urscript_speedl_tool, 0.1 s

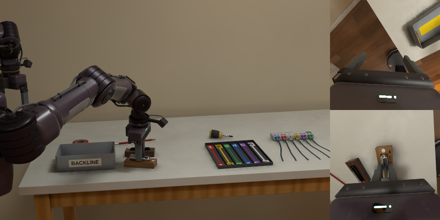R -108 616 1817, -3 98 19, -28 18 -94, 18. L -553 448 1901, 0 100 0, 81 0 -59, 110. Camera 654, -1 24 97, 100 4 0

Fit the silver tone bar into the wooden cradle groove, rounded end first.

speedl(in_tool([0.000, 0.000, 0.000, 0.00, 0.00, 0.00]), a=5) # right
rq_move(178) # right
speedl(in_tool([0.000, 0.000, 0.000, 0.00, 0.00, 0.00]), a=5) # left
rq_move(0) # left
